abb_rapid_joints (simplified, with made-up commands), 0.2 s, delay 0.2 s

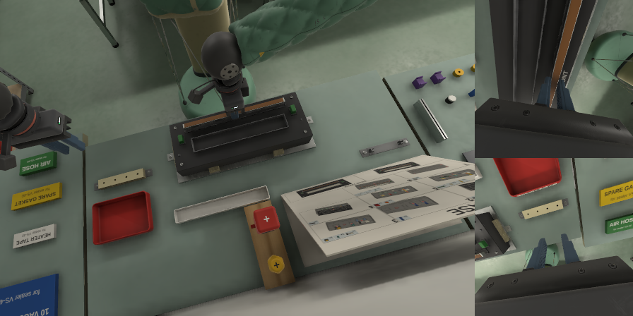R joints 95 48 -88 108 -86 94 -131, 750 -203 177, 0 0 -100, 19 -98 0, 30. L joints 108 50 -113 125 94 -76 -5, 627 186 94, 0 0 -100, -97 -23 0, 13. Torso joints 569. Camera 975 241 665, -34 -7 -94, 1 100 -8
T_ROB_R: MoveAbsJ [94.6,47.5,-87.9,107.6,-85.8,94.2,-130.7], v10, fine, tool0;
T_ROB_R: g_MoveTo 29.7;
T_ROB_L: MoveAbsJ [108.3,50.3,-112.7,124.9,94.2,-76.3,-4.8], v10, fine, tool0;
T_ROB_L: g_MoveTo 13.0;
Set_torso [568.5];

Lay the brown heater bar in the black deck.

T_ROB_L: MoveAbsJ [107.3,50.3,-113.1,124.8,93.0,-75.7,-4.6], v40, fine, tool0;
T_ROB_L: g_MoveTo 0.0;
